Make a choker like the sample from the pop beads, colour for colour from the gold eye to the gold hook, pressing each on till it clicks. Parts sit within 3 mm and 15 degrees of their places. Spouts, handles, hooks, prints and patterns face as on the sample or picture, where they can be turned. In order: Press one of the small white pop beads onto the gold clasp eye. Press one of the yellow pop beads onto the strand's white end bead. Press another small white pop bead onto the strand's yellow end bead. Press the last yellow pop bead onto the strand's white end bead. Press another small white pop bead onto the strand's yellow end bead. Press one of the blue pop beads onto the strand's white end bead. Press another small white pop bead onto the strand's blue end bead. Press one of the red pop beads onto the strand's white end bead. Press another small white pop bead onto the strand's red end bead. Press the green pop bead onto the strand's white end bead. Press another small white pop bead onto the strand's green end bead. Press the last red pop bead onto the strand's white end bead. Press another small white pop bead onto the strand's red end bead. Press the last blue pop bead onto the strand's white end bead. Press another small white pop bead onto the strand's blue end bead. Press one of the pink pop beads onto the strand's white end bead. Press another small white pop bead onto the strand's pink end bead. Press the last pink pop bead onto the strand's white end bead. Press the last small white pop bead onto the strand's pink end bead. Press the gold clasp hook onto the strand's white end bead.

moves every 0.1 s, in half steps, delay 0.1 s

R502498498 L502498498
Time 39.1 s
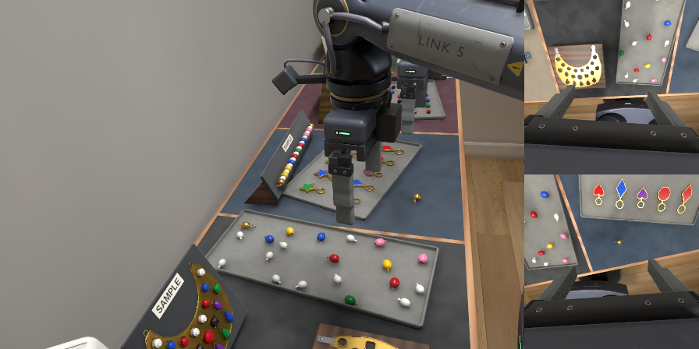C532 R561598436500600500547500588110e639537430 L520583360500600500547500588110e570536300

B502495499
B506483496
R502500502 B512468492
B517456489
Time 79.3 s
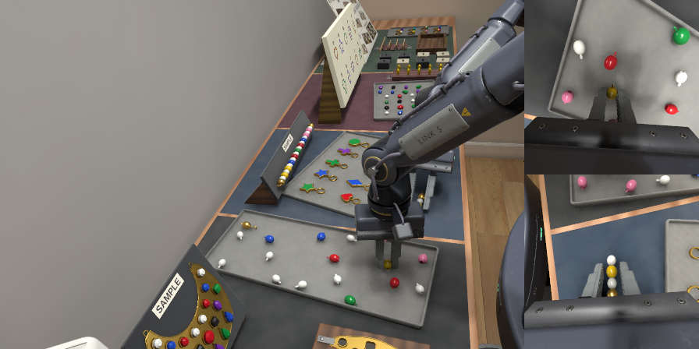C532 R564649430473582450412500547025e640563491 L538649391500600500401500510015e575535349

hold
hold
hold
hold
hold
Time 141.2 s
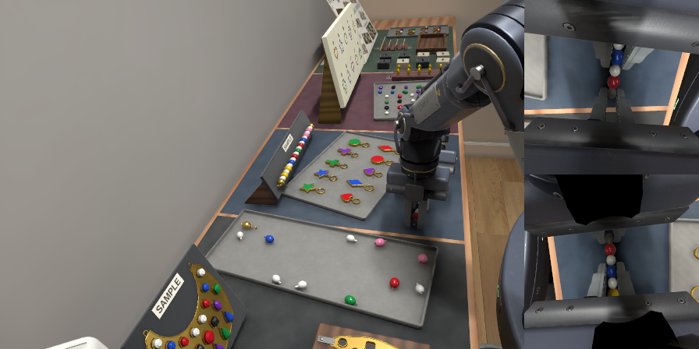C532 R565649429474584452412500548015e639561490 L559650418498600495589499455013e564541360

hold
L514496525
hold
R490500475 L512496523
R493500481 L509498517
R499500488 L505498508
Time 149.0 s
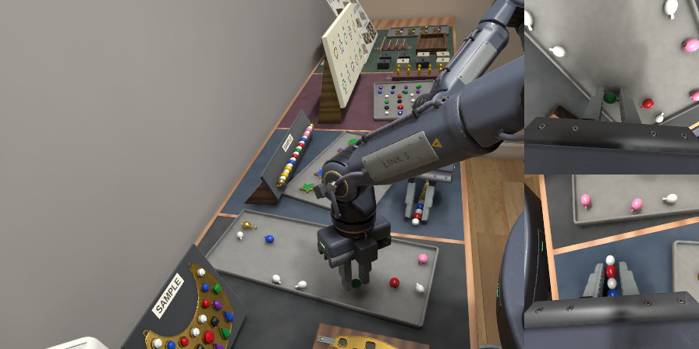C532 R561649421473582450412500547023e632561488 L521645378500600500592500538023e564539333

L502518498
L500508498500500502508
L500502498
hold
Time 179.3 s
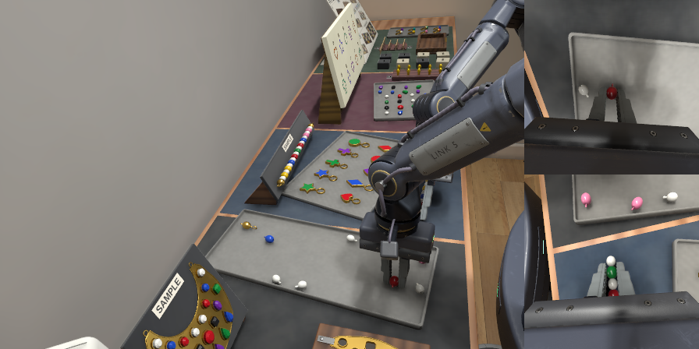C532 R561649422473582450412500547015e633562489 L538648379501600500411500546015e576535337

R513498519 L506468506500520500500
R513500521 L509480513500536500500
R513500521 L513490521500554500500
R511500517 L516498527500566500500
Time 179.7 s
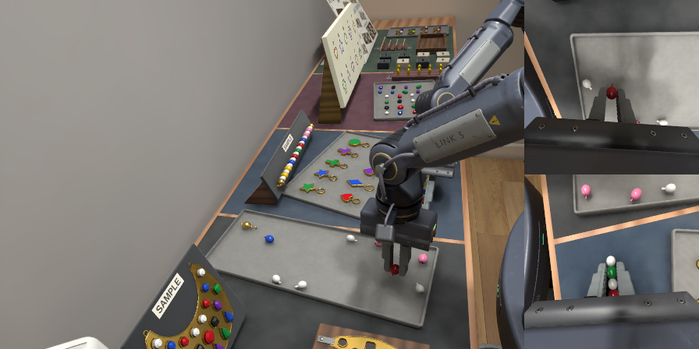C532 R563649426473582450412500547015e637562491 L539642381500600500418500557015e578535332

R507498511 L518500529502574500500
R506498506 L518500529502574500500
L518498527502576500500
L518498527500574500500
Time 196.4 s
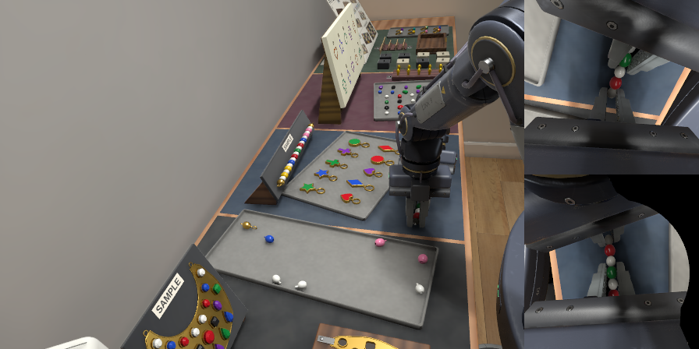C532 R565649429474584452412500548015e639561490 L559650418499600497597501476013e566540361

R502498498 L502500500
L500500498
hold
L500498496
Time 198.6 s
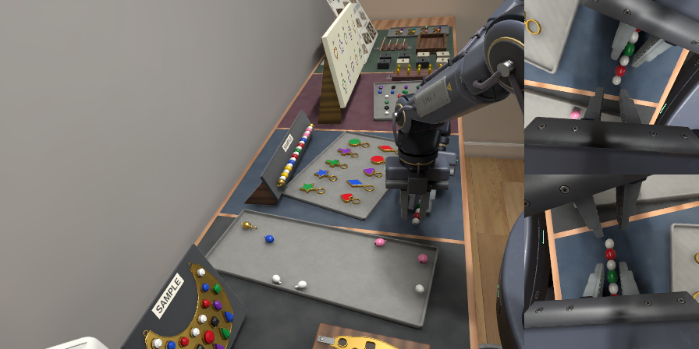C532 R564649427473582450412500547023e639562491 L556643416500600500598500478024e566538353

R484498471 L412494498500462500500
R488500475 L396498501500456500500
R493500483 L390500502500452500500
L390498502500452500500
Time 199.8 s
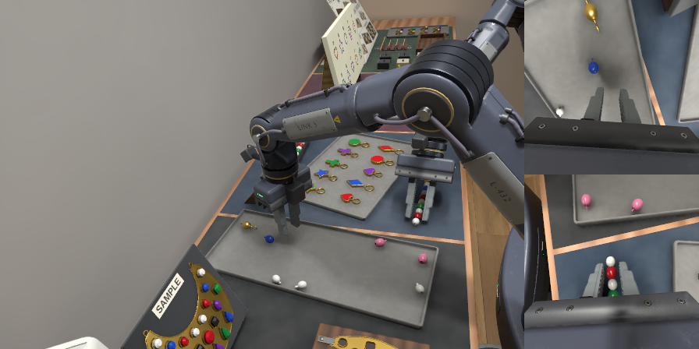C532 R561649421472582450412500547023e633561489 L492642416501600499574500567024e547553366

L458500501502482502500
L482498499500492502500
L496498500
L500498500500500500500
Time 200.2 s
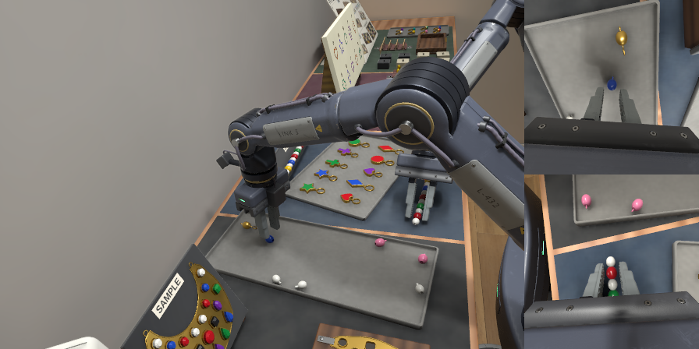C532 R561649421472582450412500547023e633561489 L484642416500600500566500575024e542559369

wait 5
L502498500
hold
hold
hold
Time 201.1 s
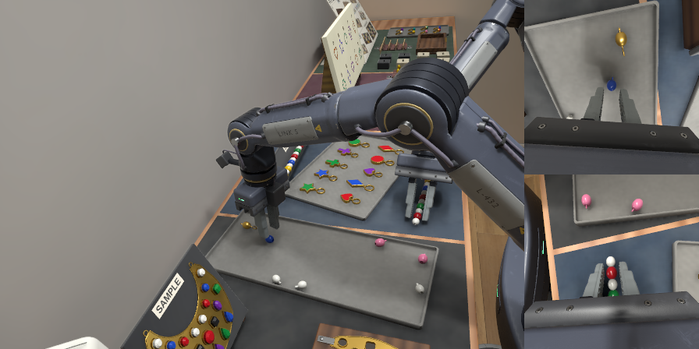C532 R561649421472582450412500547023e633561489 L484642416500600500566500575024e542559370

L502506498
L502516498
R502500500 L500526498
L500532498500502500500
L500526498
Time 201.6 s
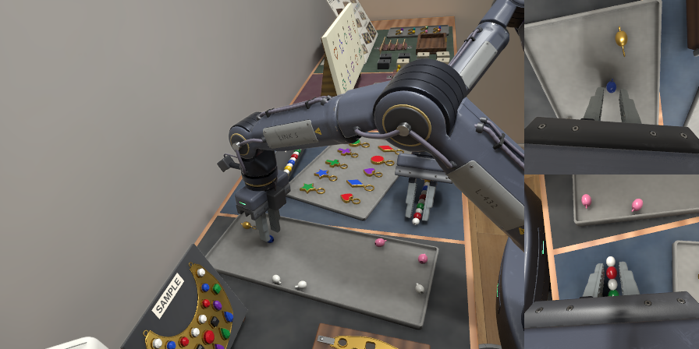C532 R561649421472582450412500547023e633561489 L484645416500600500566500575024e541560370

R502498498 L502516498
hold
hold
hold
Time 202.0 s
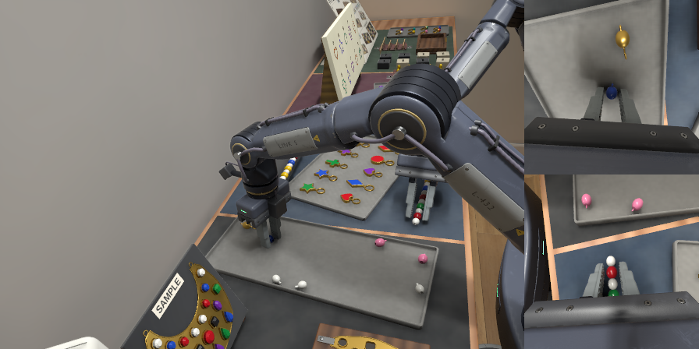C532 R561649421472582450412500547023e633561489 L484649416500600500567500574024e540561371

R502500500500500500477 L500498500500500500476
hold
hold
R500498498
hold
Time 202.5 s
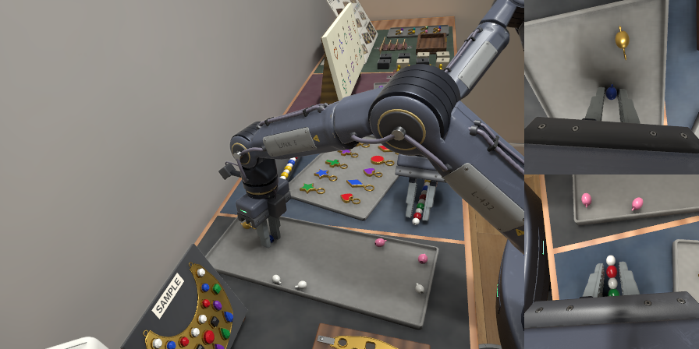C532 R561649422473582450412500547023e633561489 L483649416500600499567500574015e540561371

hold
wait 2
R504498502 L502490498
R506498506 L502480498
R509500513 L504468498502502500500
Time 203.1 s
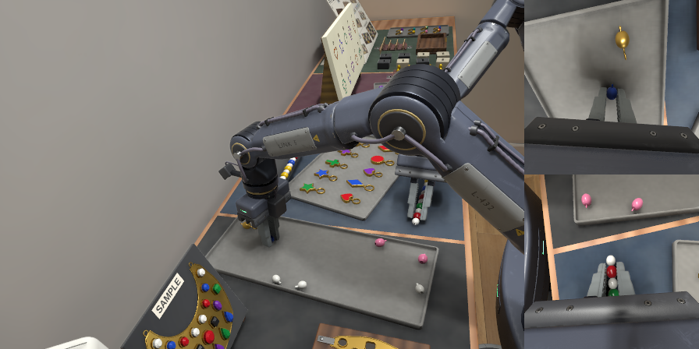C532 R561649422473582450412500547015e633561489 L484649416501600499567500574015e540561371

R511500517 L510462499502504500500
R513498519 L530468498500514500500
R513498519 L554480498500526500500
R513500519 L578490498500540500500
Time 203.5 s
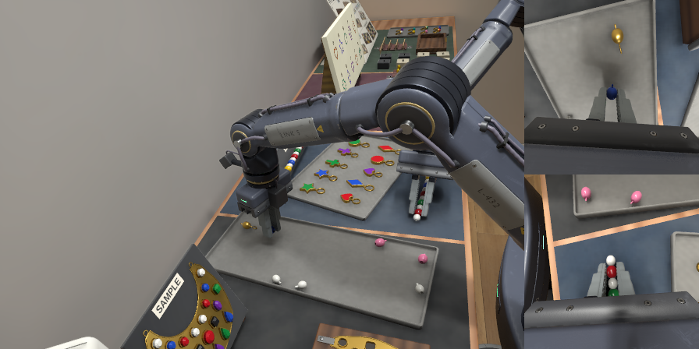C532 R563649425472582449412500547015e637562490 L486643416501600500570500572015e543558368

R511500517 L594496497500548500500
R507498513 L606498500500554500500
R504498506 L606498498500554500500
L608498498502556500500
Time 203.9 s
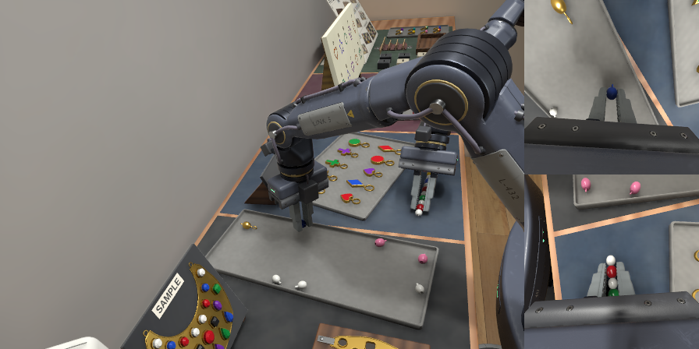C532 R565649429472582449412500547015e640562491 L504641416500600500589500546015e551549363

L606500498502554498500
L606500498500554498500
L606498498500554500500
L606498498500554500500
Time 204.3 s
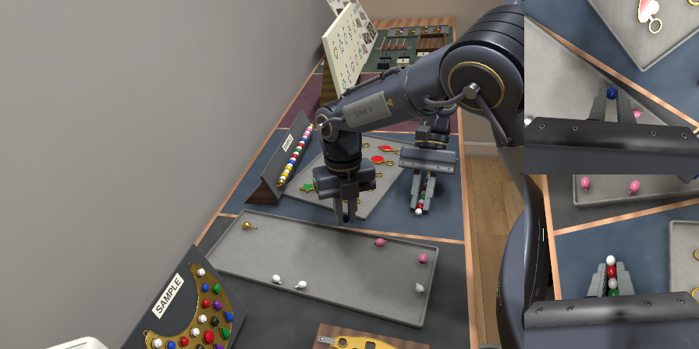C532 R565649429473582450412500547015e641562491 L526642416500600501600500508015e558543356

L606500498502554500500
L604502497502552500500
L596504501502548500500
L576514503500536500500
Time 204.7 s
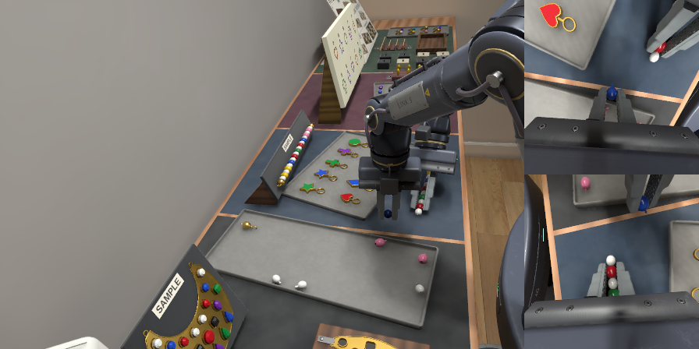C532 R565649429473582450412500547015e641562491 L547642417500600502596500471015e563540352

L554524508500524498500
L531534510500512498500
L515534513
L507526509
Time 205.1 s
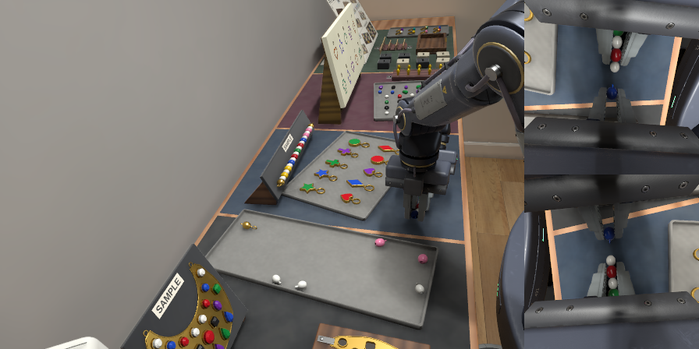C532 R565649429472582450412500547015e641562491 L559646418501600502588500453015e564540355

L504514504
R502500498
hold
hold
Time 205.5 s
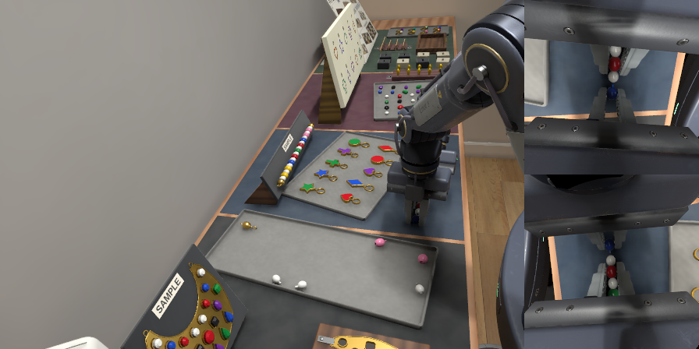C532 R565649429472582450412500547015e641562491 L560650420501600502588500453015e564541359

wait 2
L502498500
L504498502
L506500504
L506500504
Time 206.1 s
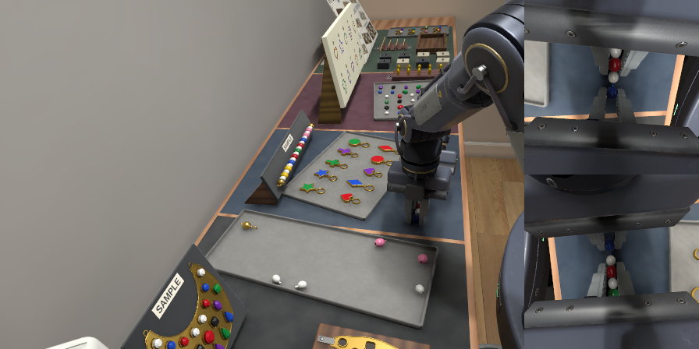C532 R565649429472582449412500547015e641562491 L560650420501600502588500453015e564541359

L506500506
L506498506
R498500494 L507498509
R497500490 L507498509
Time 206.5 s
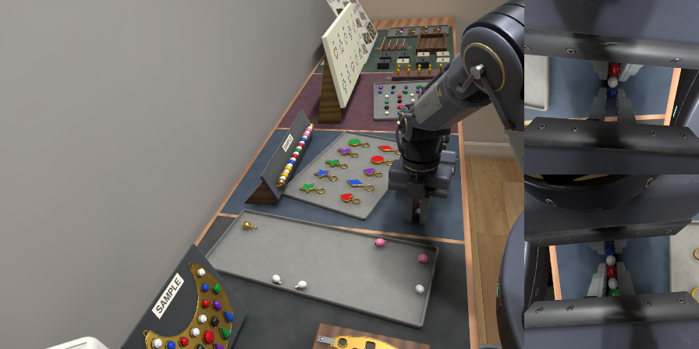C532 R565649429473582450412500547015e641562491 L561650422501600501588500453015e564541361

R495500486 L509498513
R493500481 L511498517
R492500477 L513496521
R490500475 L514496523
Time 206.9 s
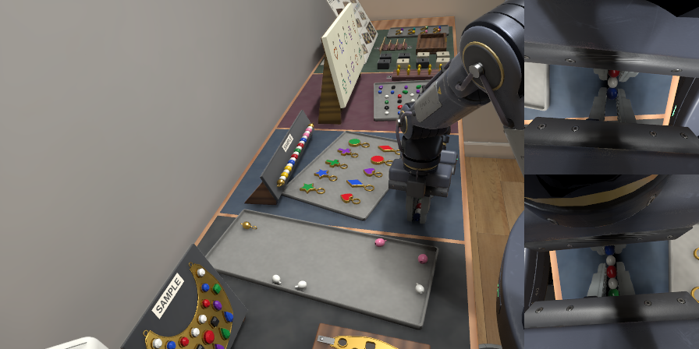C532 R565649429473583451412500548015e640561490 L561650422500600499588500453015e564541362

R488500473 L514496525
hold
hold
R493500481 L511496517
R497500490 L507498511
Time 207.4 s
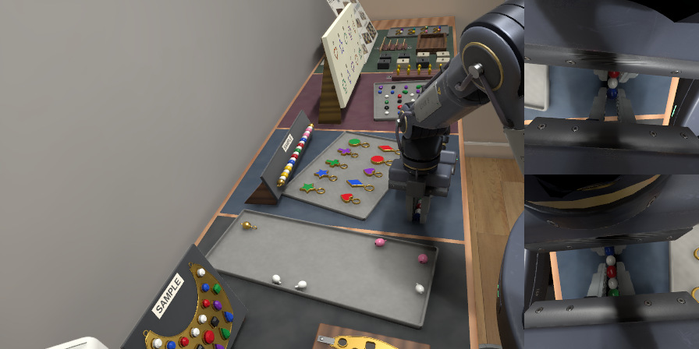C532 R565649429473583450412500548015e640562491 L561650422500600499588499453015e564542362

R498500494 L506498504
R500498498 L502498500
L500498498
L500498496
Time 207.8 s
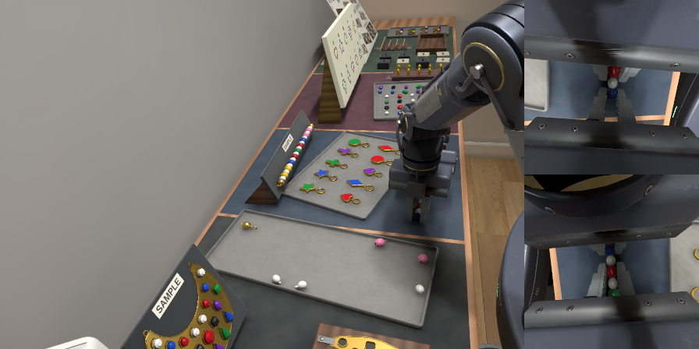C532 R565649429473582450412500547015e641562491 L561650422501600501588500453015e564541361

hold
R502500498
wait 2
L500500498500500500510
L500500498500500500508
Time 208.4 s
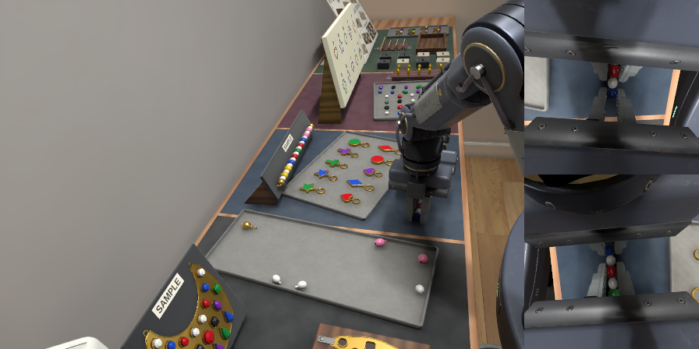C532 R565649429472582449412500547015e641562491 L561650422501600502588500453015e564541361

hold
hold
L500494498
L500484496
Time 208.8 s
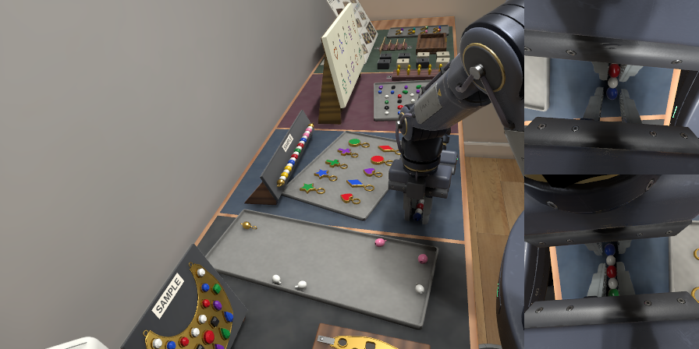C532 R565649429472582450412500547015e641562491 L561650422501600502588500453025e564541361

L499470492
L493460485
L483460479500490500497
L476472476500476500500
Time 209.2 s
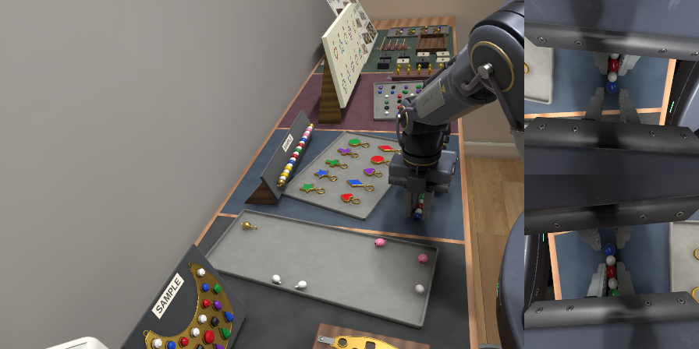C532 R565649429472582450412500547015e641562491 L561645421501600502588500453023e565540357

L466484474500458500500
L454494471498442500500
L446498468498432500500
L444500468500426500500
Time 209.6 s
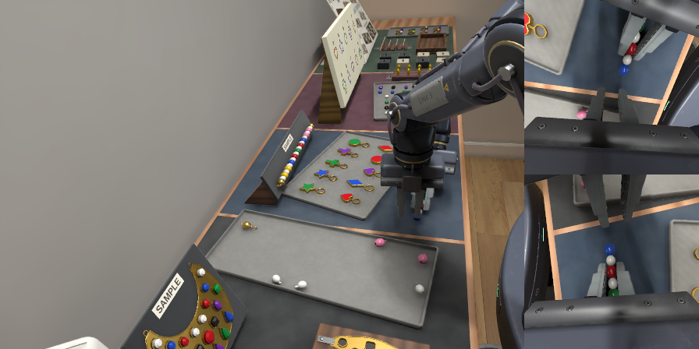C532 R565649429472582450412500547015e641562491 L554641415501600502598500478020e566538351

L442498466500422500500
L442498466500422500500
L444498466498426500500
L444500466498426500500
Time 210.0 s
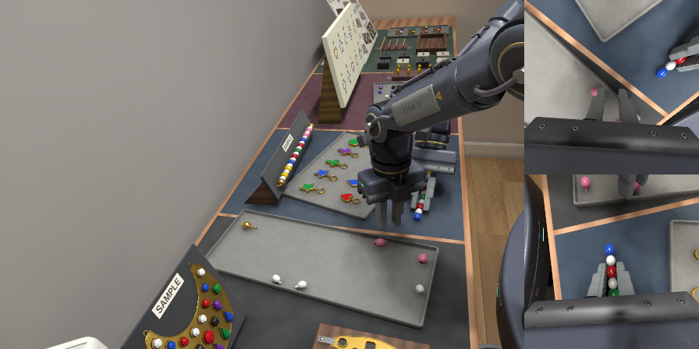C532 R565649429472582450412500547015e641562491 L542641409500600501595499531020e566538348

L444500468500426500500e502500504
L442498468500424500500
L444498468500424500500
L442500466500424500500
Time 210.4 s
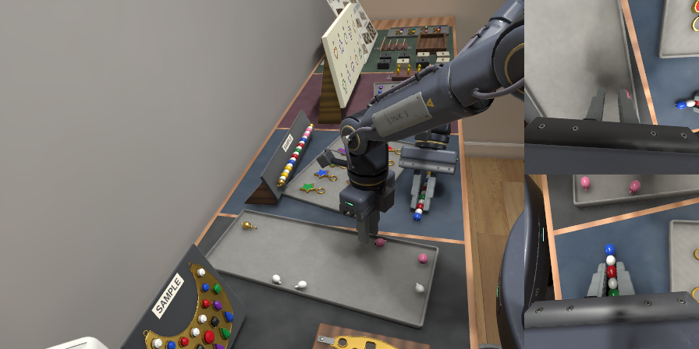C532 R565649429472582450412500547015e641562491 L530641402500600501566499575020e566538348

L444500466500424500500
L444498466500426500500
L444498468498426500500
L442500466498424500500
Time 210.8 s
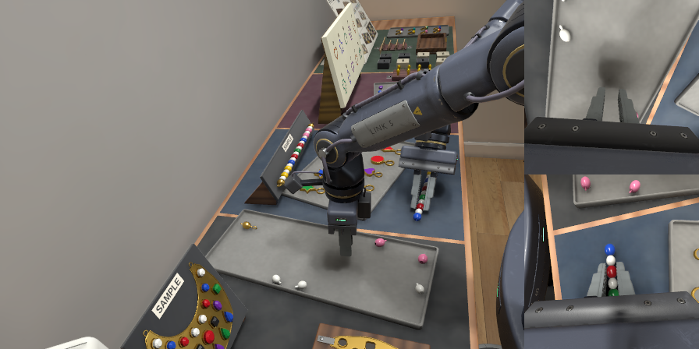C532 R565649429472582450412500547015e641562491 L519641395500600501518499598020e565539349

L442500468500422500500
L442502466500422502500
L448502470500430502500
L454502473500438500500
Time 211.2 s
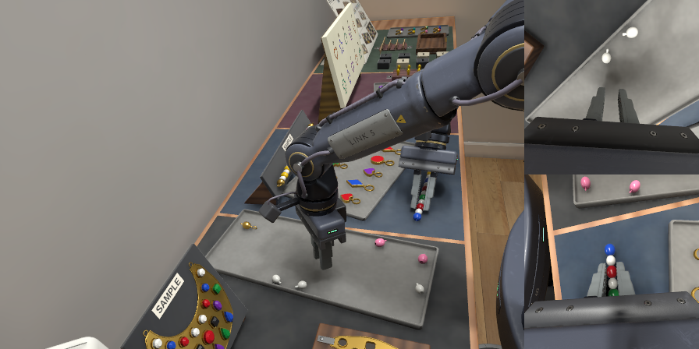C532 R565649429472582450412500547015e641562491 L507642389500600500464500593020e562540352

L463502479500452500500
L479502486500470500500
L492500493500486502500
hold
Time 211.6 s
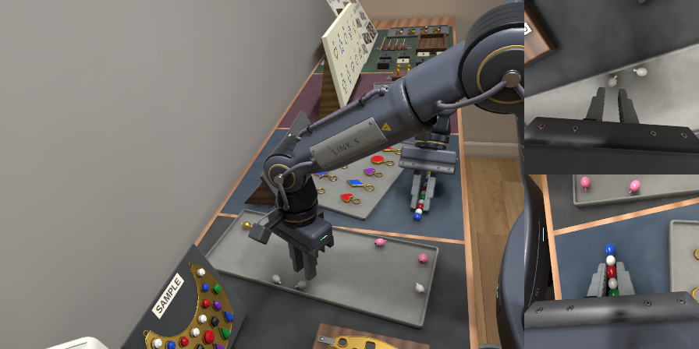C532 R565649429473582450412500547015e641562491 L499642384500600500434500575020e559542355

L502498498500500500500
hold
hold
hold
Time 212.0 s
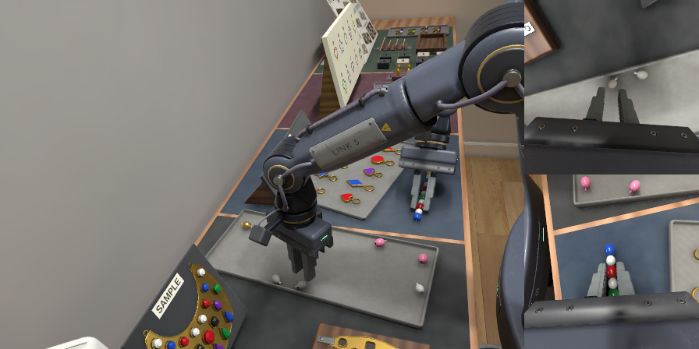C532 R565649429473582450412500547015e641562491 L499642384500600500433500574020e559542355

L500508498
L498516498
L500526498500502500500
L500530498
L502526498
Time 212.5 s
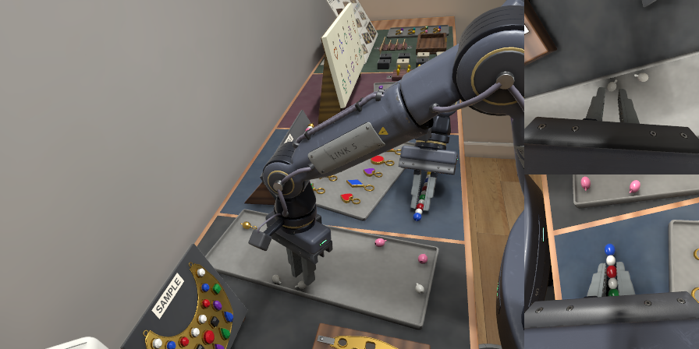C532 R565649429473582450412500547015e641562491 L498645384500600500433500574020e558543356

L502516498
hold
hold
hold
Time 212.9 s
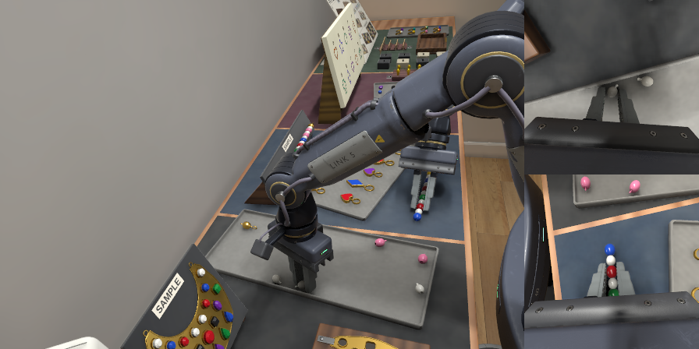C532 R565649429472582450412500547015e641562491 L498649384500600500433500575020e556544357

L500498500500500500497
hold
hold
hold
hold
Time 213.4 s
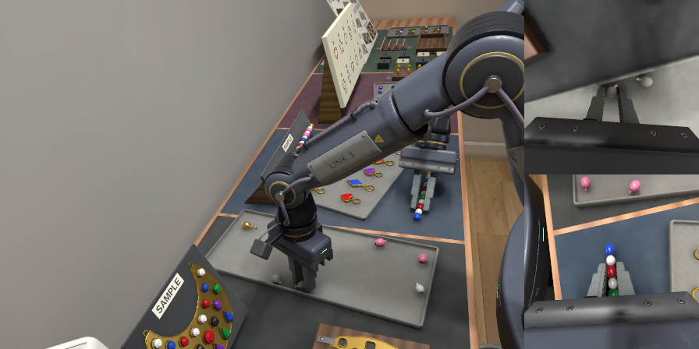C532 R565649429473582450412500547015e641562491 L498649384500600500433500575020e556544357

L502498498500500500497
hold
L502498498500500500497
hold
